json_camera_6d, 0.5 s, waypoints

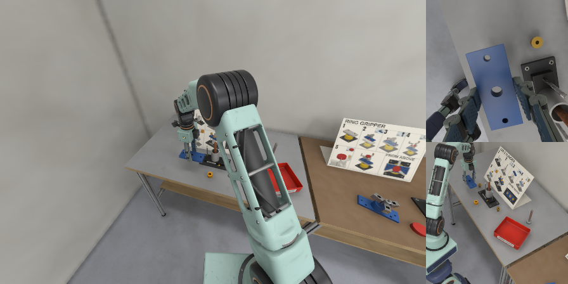R -114 65 767, 2 75 66, 29 -63 72, 53. Base. Camera 717, 0 -75 -67
{"arm": {"position": [-0.114, 0.065, 0.767], "rotation": [-0.957, -0.179, 0.230, 0.291, -0.635, 0.716], "gripper": 0.053}, "base": [0.000, 0.000, 0.000]}

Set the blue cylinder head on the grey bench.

{"arm": {"position": [-0.119, 0.148, 0.836], "rotation": [-0.957, -0.182, 0.226, 0.290, -0.635, 0.716], "gripper": 0.046}, "base": [0.000, 0.000, 0.000]}
